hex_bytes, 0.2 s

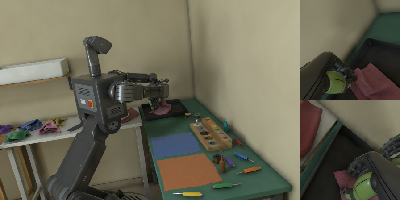R -54 639 1860, 6 100 -1, -1 1 100, 30, tips 15 24 125, 21 69 126, 4 69 125, -12 70 121, -28 71 110. L 26 585 1956, 1 100 0, -33 1 -94, 0, tips 12 -45 124, 22 -50 125, 3 -51 127, -13 -47 122, -28 -48 110. Base. Camera 663, -4 29 96, 99 12 0

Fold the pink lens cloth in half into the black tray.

7D9807805800800800B00800800800800800800800800800800800800800800800800800800800800800FFF800800800800800800800800800800800800800800800800800800
